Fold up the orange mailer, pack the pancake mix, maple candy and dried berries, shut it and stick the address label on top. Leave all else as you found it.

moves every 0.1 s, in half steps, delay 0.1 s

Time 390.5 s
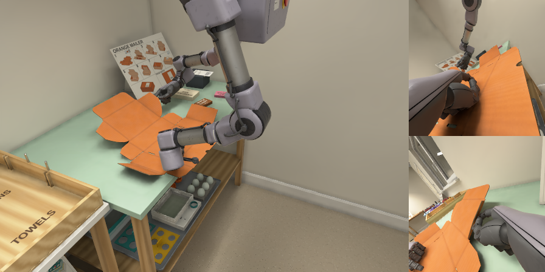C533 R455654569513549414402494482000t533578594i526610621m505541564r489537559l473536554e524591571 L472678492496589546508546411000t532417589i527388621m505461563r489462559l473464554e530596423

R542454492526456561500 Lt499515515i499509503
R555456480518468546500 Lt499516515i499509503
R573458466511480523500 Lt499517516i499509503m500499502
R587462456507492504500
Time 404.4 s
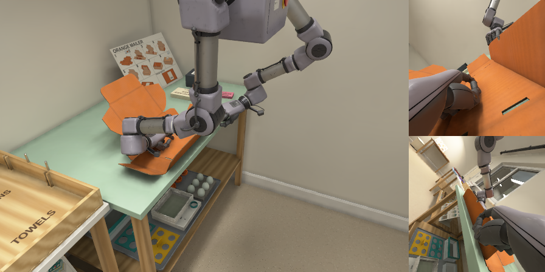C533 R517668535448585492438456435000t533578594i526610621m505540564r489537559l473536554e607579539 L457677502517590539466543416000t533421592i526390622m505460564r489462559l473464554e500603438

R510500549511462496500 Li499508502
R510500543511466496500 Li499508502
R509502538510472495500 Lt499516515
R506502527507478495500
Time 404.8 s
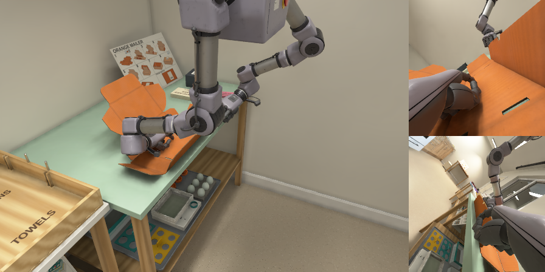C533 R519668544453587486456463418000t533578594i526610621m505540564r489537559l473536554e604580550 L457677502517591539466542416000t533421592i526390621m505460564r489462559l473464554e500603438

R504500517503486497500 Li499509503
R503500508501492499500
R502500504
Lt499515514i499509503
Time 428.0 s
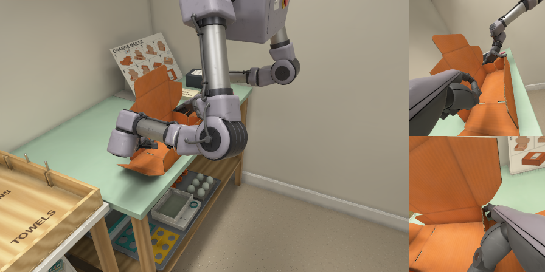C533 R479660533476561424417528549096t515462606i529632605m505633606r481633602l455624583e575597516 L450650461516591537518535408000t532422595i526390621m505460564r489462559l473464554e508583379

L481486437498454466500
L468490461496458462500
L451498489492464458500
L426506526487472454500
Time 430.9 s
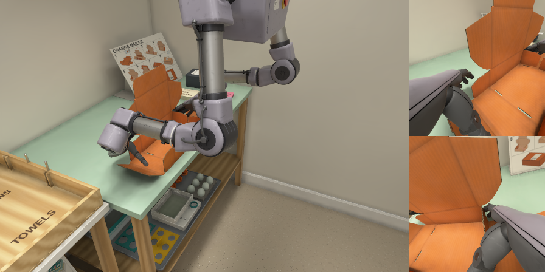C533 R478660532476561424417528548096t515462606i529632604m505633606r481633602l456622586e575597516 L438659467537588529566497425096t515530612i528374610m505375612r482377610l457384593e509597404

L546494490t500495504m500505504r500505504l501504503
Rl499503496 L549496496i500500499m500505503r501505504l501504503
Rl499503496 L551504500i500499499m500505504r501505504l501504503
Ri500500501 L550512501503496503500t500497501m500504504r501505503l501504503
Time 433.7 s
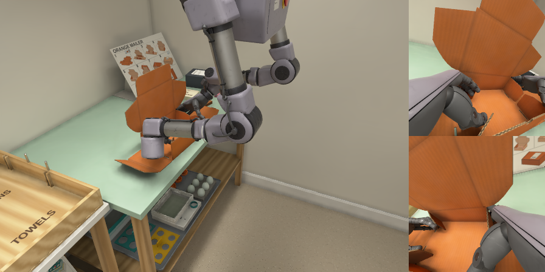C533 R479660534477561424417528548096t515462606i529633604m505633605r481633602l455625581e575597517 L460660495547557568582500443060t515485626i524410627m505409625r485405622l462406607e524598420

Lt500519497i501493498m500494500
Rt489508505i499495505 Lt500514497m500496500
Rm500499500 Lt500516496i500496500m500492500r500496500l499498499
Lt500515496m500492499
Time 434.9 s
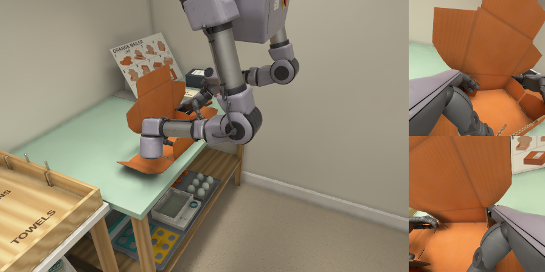C533 R478660533478560424416528547096t515462606i529632605m505633605r481633602l455625582e574597517 L458660492545560566582500443078t516501625i525407626m505407625r485407622l462406607e524598418

Rl500501499 L480494459480500514500t499493500i500505500m500505500r500505500l502508502
Rl500502498 L480492453475500516500t500497500i500504500m500505500r500505500
L476488449473500519500t500497500i500504500m500505500r500505500
Rt490509505l500499501 L475488446476500518500t500498500i500504500
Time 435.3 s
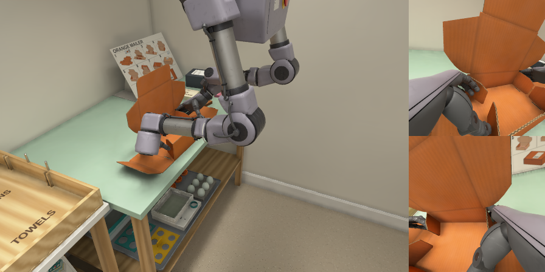C533 R478660533478560423416528547096t515462606i529632605m505633605r481633602l455626580e574597517 L454659483538574555582500443066t515494625i524413626m505413625r486413622l464415610e526596414

Ri500497502l500498503 L477486450480500514500t500497500
L479482452481502512500t500501500i500499500
L479474442481512515500t500493500i500504500m500503500
Rl500498503 L478466425478524518500t500501500i500501500m500501500
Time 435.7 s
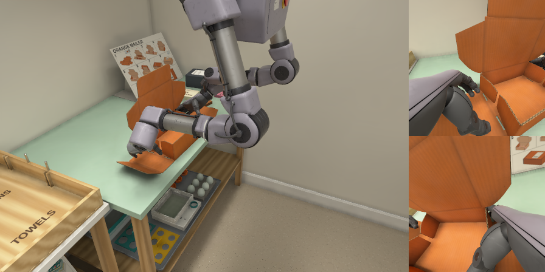C533 R479660533478560424416528547096t515462606i529631605m505634605r481633602l455626580e574597517 L449656473530585543582500442062t515493625i524415626m505415625r486415622l464415609e526594407

Rt489509506 L486466407477532520500t500500499
L495472400479534521500t500501500i500498500m500499500
Ri500499501 L506482396483532519500
L509488393484530518500t500499500
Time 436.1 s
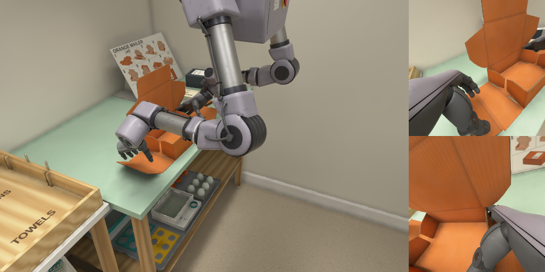C533 R479660533477561424416528547096t515462606i529631605m505634605r481633602l455625581e575597517 L446650453524594523567501426060t515491624i524416626m505416625r486415622l464415609e518583382

Rt489510506 L504500405488524513500
L495510424492516509500
L492512445495510506500
L495508463
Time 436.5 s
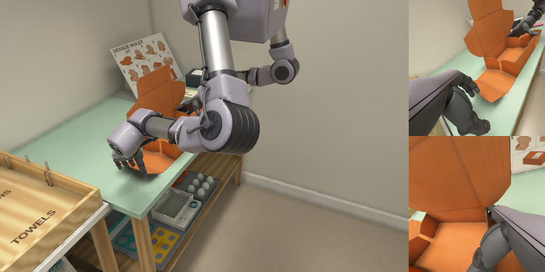C533 R479660533477561424417528547096t515462606i529632604m505634605r481633602l455625581e575597517 L446650435518598512554501416059t515491624i524416626m505416625r486415622l464415609e508568364

L497504482499502501500
L499502492
hold
hold
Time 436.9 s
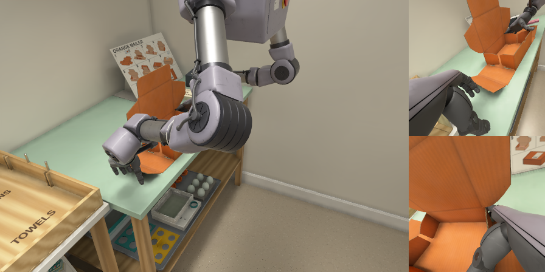C533 R479660533477561424417528547096t515462606i529632604m505634605r481633602l455625582e575597517 L445651431517598511553500415059t515491624i524416626m505416625r486415622l464415609e507566363

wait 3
Ri500499501 L501500496
hold
Rl500499501
hold
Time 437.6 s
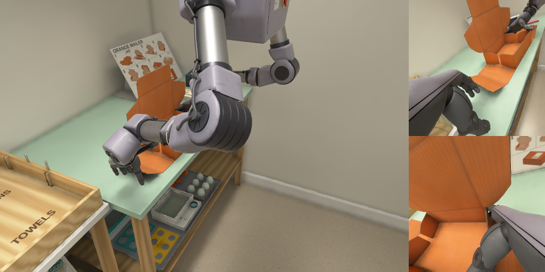C533 R479660533477561424417528547096t515462606i529632604m505634605r481633602l455625582e575597517 L445651431517598511553500415059t515491624i524416626m505416625r486415622l464415609e506565363

hold
Rl500499501 L491530508500506500500
Rl500499501 L483560517503512500500
Rt489511506i500498502 L487574521507508498500
L498562509
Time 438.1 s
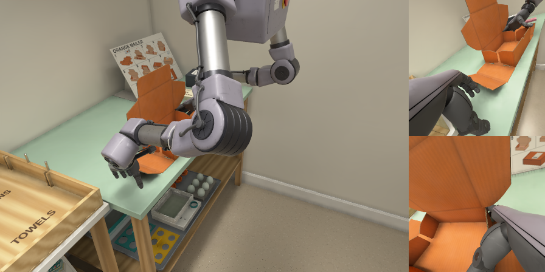C533 R479660533477561424416528547096t515462606i529632604m505634605r481633602l456623584e575597516 L443659434518598512549502413059t515491624i524416626m505416625r486415622l464415609e508577372

Rl500501498 L508538509501500499500
Rl500501497 L512510519
Rl499502496 L514488523
Rl499503495 L517482526
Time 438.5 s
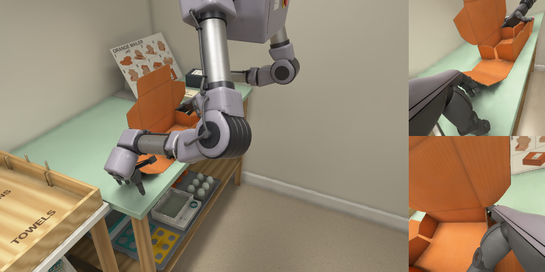C533 R479660533477561424417528548096t515462606i529633604m505634605r481633602l456623585e575597517 L445666437519597514549503413059t515491624i524416626m505416625r486415622l464415609e511582378

Rl499503495 L520494531
Rt489511507l499503494 L524512540
Ri500497502l499503494 L522520541
Rl499504493 L519520533
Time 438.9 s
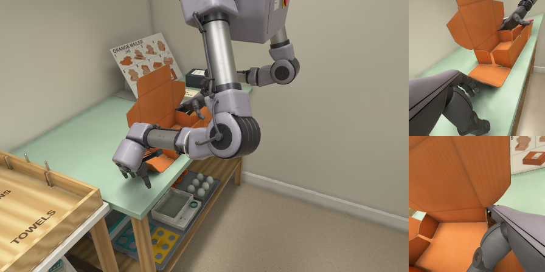C533 R479660533477561424417528547096t515462606i529633604m505634605r481633602l455624583e575597517 L449666445519597514549503413059t515491624i524416626m505416625r486415622l464415609e518587387

Rl499504493 L514512523
Rl499504492 L509502516500504500500
Rl499504492 L502488513504516504500
Rl499503493 L495474512507530507500
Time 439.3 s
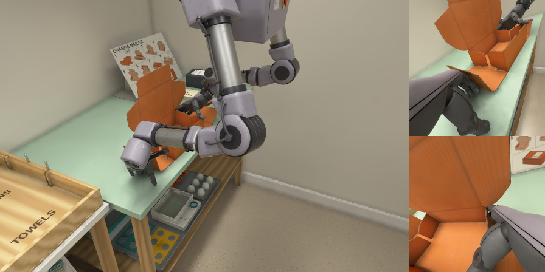C533 R479660533477560423417529547096t515462606i529632604m505634605r481633602l455627579e575597517 L452667450519597514547503412059t515491624i524416626m505416625r486415622l464415609e520589392

L494466510510538509500
L494464513513540509500i500500499r500501500l500501500
Rl500499502 L497462519515544510500t500499500m500501500
Rl501497504 L499462526515546513500t500498500i500501500m500502500r500502500l500501500
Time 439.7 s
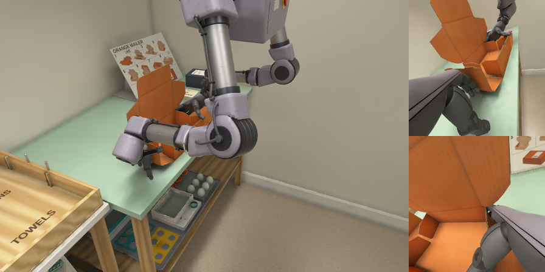C533 R479660533477560423417529547096t515462606i529632604m505634605r481633602l454628576e575597517 L450660453516597517521513403058t515491624i524418625m505416625r486416622l464416609e512589388

Rl501498504 L501464533515544513500t500497500i500501501m500501500r500502500l500502500
Rt488512507l501498503 L504468538515542513500t500492499i500504500m500502499r500504500l501504500
Rl500499501 L508472545515540510500t501485498i500506499m500504499r500503500
Rl500498503 L513476546514536505500t501486498i499507499m500505499r500503500l501503500
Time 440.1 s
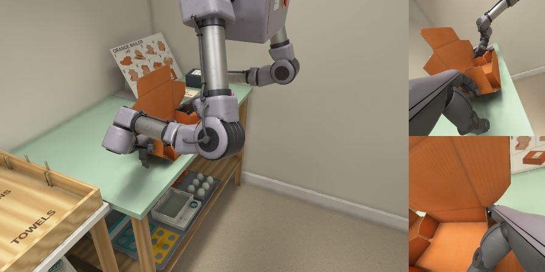C533 R479660533477560424417529547096t515462606i529632604m505634605r481633602l455627579e575597517 L451653461512597523488524404049t515485624i523422625m505419625r486419622l465419609e507592392

Rl500499502 L514482547513530503500t501489499i500506500m500504500r500502500
Rl501497504 L517486550513526501500t499506502i500498501m500500501
L520494547513518498500t499509502m500499501r500502500l500502500
Rl501497504 L521500548514512496500i501494501r500502500
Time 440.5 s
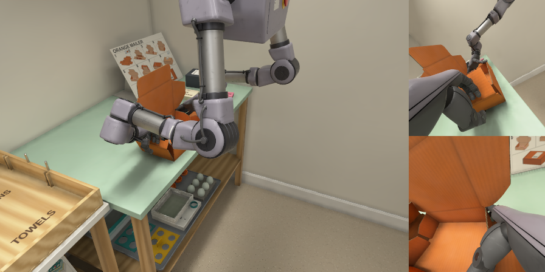C533 R479660533477561424417528547096t515462606i529632604m505634605r481633602l455626580e575597517 L454649472516594529467533411036t515477624i523428625m505424625r486421622l465421609e506597404

Rl501497504 L524506551517508493500t500504500i501494500m500499500r500501500l500501500
L525508557517508493500
Rl501497504 L524512548504506501500t500502500i501492501m500497501r500499500l500499500
L519512533489504509500t500501500i500498500m500497501r500500499
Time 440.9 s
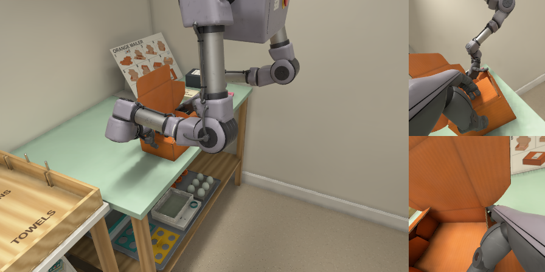C533 R479660533477561424417528548096t515462606i529632605m505634605r481633602l455625582e575597517 L459650483521590538463544418045t515484624i523422625m505424624r486422622l465422609e509601415

L514514518477504514500i500501500m500498501r500500499
Rl501497504 L509514508473504516500t500499500i500502500m500500501r500501500l500501500
R502512491 L507520501472506513500t500498500i500500501r500502501l500502500
Ri500499501 L507526495474506509500t501491499i500503500m500502500r500504501l501504500
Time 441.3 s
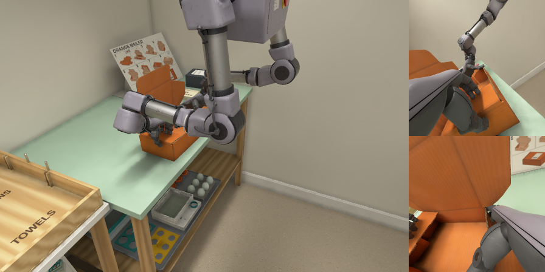C533 R479660533477561424417528548096t515462606i529632605m505634605r481633602l455624582e575597517 L461653486513596524457527414049t515486625i523421625m505422625r486423621l465422609e516601430

L504528493477504501500t502480497i499509499m500505499
L504524493484500494500t501486498i500506499m500504499
L505524491485500490500t501490499i500504499m500505499r500502500l501503500
L507524493484500488500t501491499i500504499m500506499r500504500l501504500
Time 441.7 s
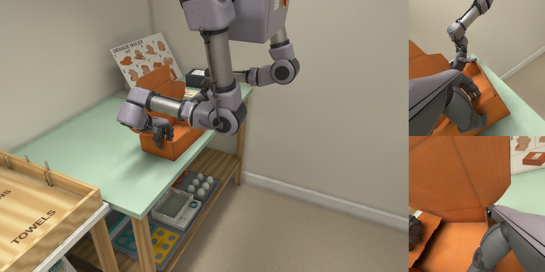C533 R479660533477561424417528548096t515462606i529633604m505634605r481633602l455624583e575597517 L461658485514598511455516412037t515478624i523427625m505425625r487426622l466425609e515602436

L505522494482500484500t501491498i500505499m500506499r500503499l501504500
Rt489513508 L504520493482500481500t501489498i500505500m500505500r500503499l501503500
Ri500498502 L501518490486500480500t501489498i500504500m500504500r500503499l501503500
L502518489490500478500t502489498i500504500m500504500
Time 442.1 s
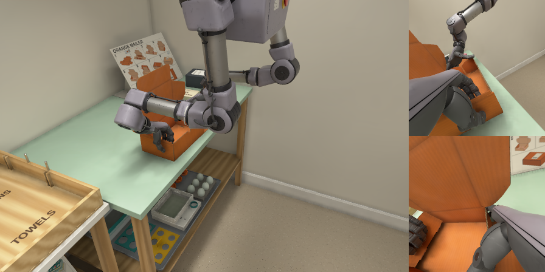C533 R479660533477561424417528548096t515462606i529633604m505634605r481633602l455624583e575597516 L462661483525597499456510411026t515472623i522432624m505430624r487429621l467430609e510602440

Rl501497504 L501516490490500478500t502488498i500506499m500506499r500503500l501503500
Ri500497502 L499516489490498481500t502488497i500507499m500506499l500502500
L499514486502494483500t501487497i499507499m500507499r500504500
Rl501498503 L499514483515492486500t501487496i499507498r500504499l500502500
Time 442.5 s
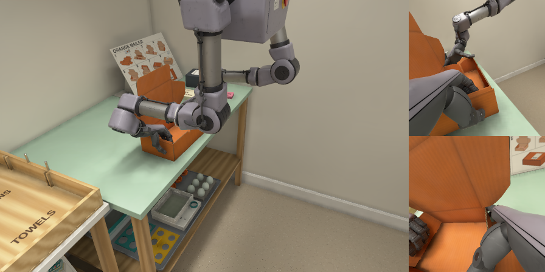C533 R479660533477561424417528548096t515462606i529632605m505634605r481633602l455624584e575597516 L462663483538592495458512410019t516468623i522435624m505433624r487430621l467431610e503603438

L500514484515490489500t501486496i499508498m500507499r500504499l500503500
Rl500498501 L502512486512492492500t501486496i499509497m500508498r500505499
L502510489507494495500t501486496i499510497
Rl500498502 L504510490500496497500t501485496l500504499
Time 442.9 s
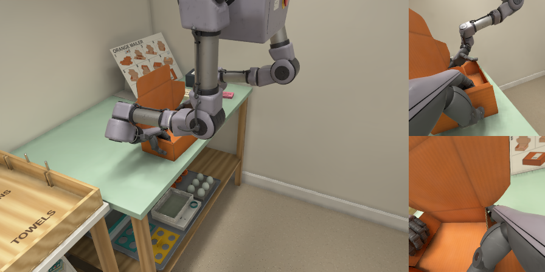C533 R479660533477561424417528548096t515462606i529632604m505634605r481633602l456623585e575597516 L462664482544590506462525411016t516466622i522436624m505434625r487432621l467430610e500603432

Rl500499500 L504510490492498501500t501484495i499510497r500505499
Ri500498501l500500499 L504510493485502505500t501483494i499511496m500508497
Rl500501498 L505510494481504510500t501482494l500503500
L505510497481506510500t501482493i499513496m500509497r500505499
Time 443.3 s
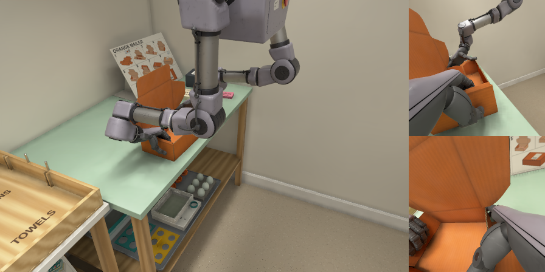C533 R479660533477561424417528548096t515462606i529632604m505634605r481633602l456622586e575597516 L462664482541591499459517410013t516464622i522437624m505435624r487433621l468432609e502603437

Rl500502497 L505510497485504505500t501481493l500503500
L507510495492502503500
Ri500499501l499503496 L505510494496500502500
Ri500499502 Li499512496r500504499
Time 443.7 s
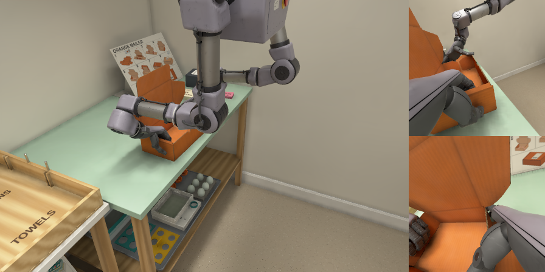C533 R479660533477561424417528548096t515462606i529632604m505634605r481633602l456622585e575597516 L462664482536593490456508411011t516464622i522439624m505437624r488436621l468435609e504603441

hold
Rl499503496
Rt489514508m500499500l499503496 L505510494501498499500
Rl499503495 L505508491511494494500
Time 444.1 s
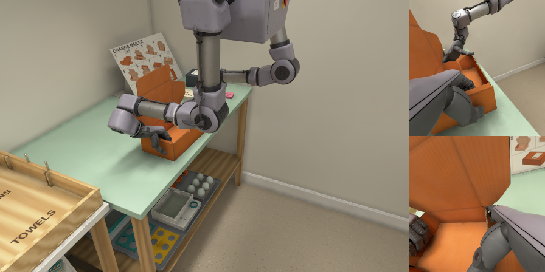C533 R479660533477560424417528548096t515462606i529634604m505634605r481633602l455625581e575597517 L462664482537592491456509411010t516464622i522439624m505437624r488436621l468435609e503603441

Ri500496503 L502506489522488487500
L502506489520488486500
Rl499502496 L502506491515492489500
L502508494508494494500
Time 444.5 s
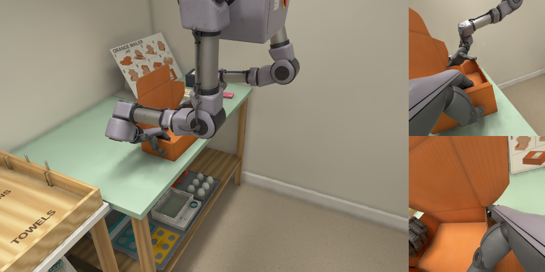C533 R478660533477560423417529547096t515462606i529632604m505634605r481633602l455626581e575597517 L462664481544590504461522411010t515464622i522439624m505438624r488437621l468434609e500603433

Lt501480493m500505499
L501508496496496502500
Rm500499501 L503508497488500505500
Rt490514508 L504508498483502507500t500482493m500505498
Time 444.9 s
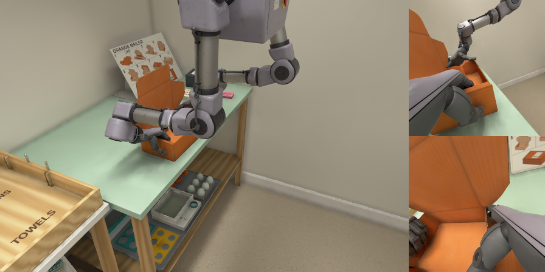C533 R478660533477560423417529547096t515462606i529632604m505634605r481633602l455626580e575597517 L462664481541591499459518411009t516463622i522439624m505438625r488437621l468434609e501603436

L504510501483504507500l500501500
L504510501488502505500
L506508500493500505500
hold
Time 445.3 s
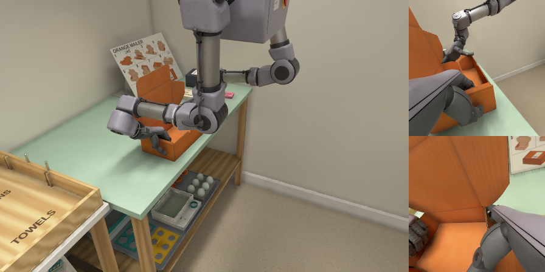C533 R478660533477560423417529547096t515462606i529632604m505634605r481633602l455626580e575597517 L462664481537592490456508410008t515463622i522440624m505438624r488437620l468435609e504603441

hold
Rt490514509 L504510498499500499500
hold
hold
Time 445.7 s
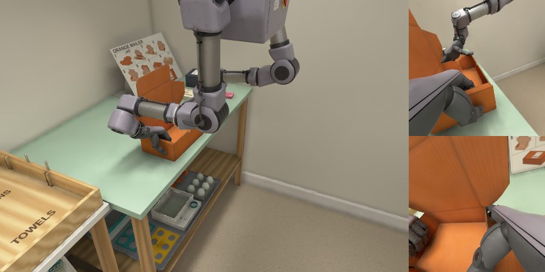C533 R478660533477560423417529547096t515462606i529632604m505634605r481633602l455626580e575597517 L462664481537592490456508411008t515463622i522440623m505439624r488437620l468435609e504603441

L503512497507496495500t500485494i500510496m500504499r500501500
L501516496515492492500t499488496i500508497m500503499
Ri500497502 L502520494516492491500t499490497i500507498m500502500
L502524494514492493500t499492498i500506498m500501500
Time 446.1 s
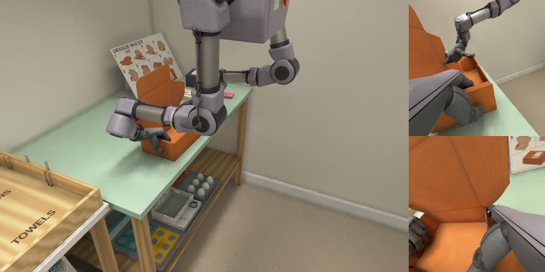C533 R478660533477560423417529547096t515462606i529632604m505634605r481633602l455626580e575597517 L462665481541591498459517410009t515464622i522440623m505439624r488438620l468435609e501603436

Rm500498501l500501497 L502526494511492494500t502488495i500503499m500501499r500500501
L502530491508492491500t502487495
L504532490505492488500t502487496i500502500
L505534488503490487500i500502500r500501500
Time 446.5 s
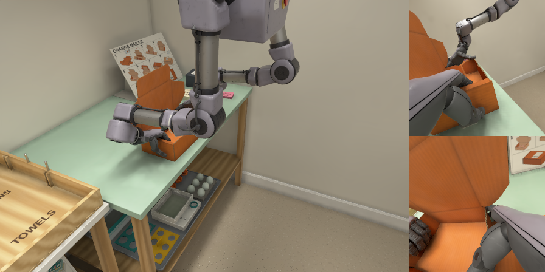C533 R478660533477560423417529547096t515462606i529632605m505633605r481633602l455626581e575597517 L461666482539592505459523412012t517466623i522440623m505439623r488437621l468435609e501603434

L505534488t500487496l500500501
Ri500498501l500502496 L505534486500488482500t499487496i500502499
Lr500501500l500501500
Rl499502495 Ll500503499
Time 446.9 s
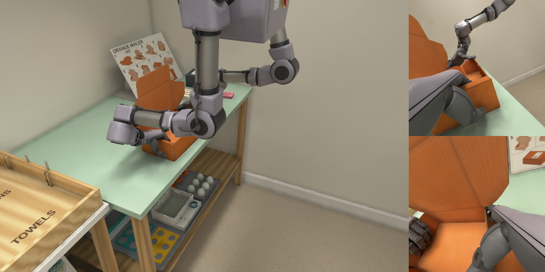C533 R479660533477560424417528547096t516462606i529631605m505633605r481633602l455626581e575597517 L461667483537592508458525413013t518468623i522440624m505439623r488438621l468433610e501603433

Ri500499501 Lt499487496r500501500
Rl499503495 Lr500501500l500501500
Rl499503495 Lt499484495i500503499r500502499
Ri500499501m500499500 L506528484t500476490i499508497m500503499r500503499
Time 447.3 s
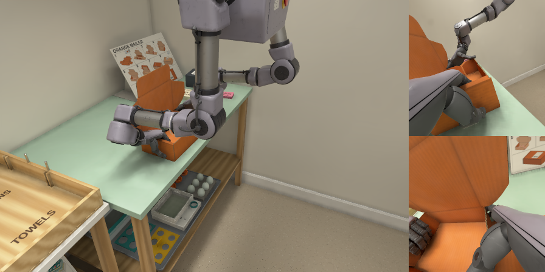C533 R479660533477560423417529547096t516462606i529632604m505633605r481633602l454628577e575597517 L461667483537593508458524413013t518467623i522440623m505439623r488439621l468434609e501603433

R502510491l500500499 L508526485t500474490
Rl501498504 L508522485t501473489i499509497m500504499
R502512491t489515509m500499501l501497505 L506518487496488478500r500502500
L506516487493490481500
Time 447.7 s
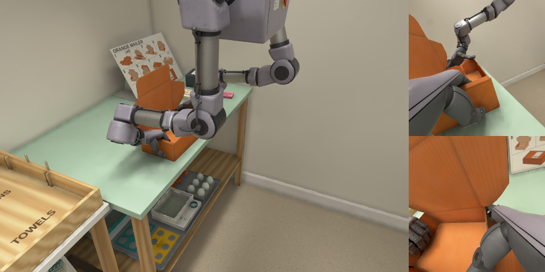C533 R478660533477560423417529547096t516462606i529632604m505633605r481633602l455627579e575597517 L461667482538592506458523412009t517466623i521443623m505442623r488441621l468434609e501603434

Rl500498503 L506516490489492485500
L508516491487494488500r500502499
L508518494484496491500t502473489i499509497m500504499
Ri500499502l500498503 L510520495483498493500m500504499l500502500
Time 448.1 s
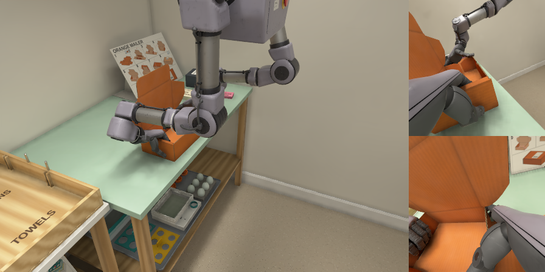C533 R478660533477560424417528547096t516462606i529632604m505634605r481633602l455626581e575597517 L461667481535594499456516411004t516463622i521443623m505443623r488443620l468434609e503603437

Rt488515509 L510520498481500494500i499509497m500504499r500501500
Ri500499502 L511520499483500493500t502476489m500505499
L511520499484500491500t502475488i499511496m500506498l500501500
L511520499l500501500
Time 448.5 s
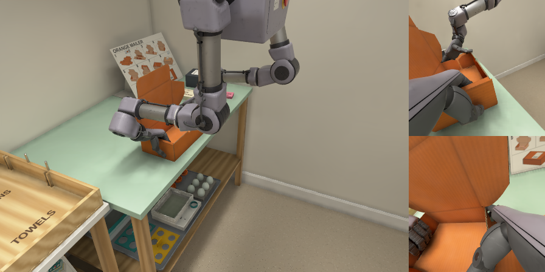C533 R478660533477560424417528547096t515462606i529634604m505633605r481633602l455625582e575597517 L461667481532595492455507411004t516462623i521443623m505443624r488442621l468436609e505603441

Ri500497502 L510520498491500489500t502475488l500501500
hold
hold
Ri500497502 L510518495503492484500t502476490i499509497m500504499l500501500
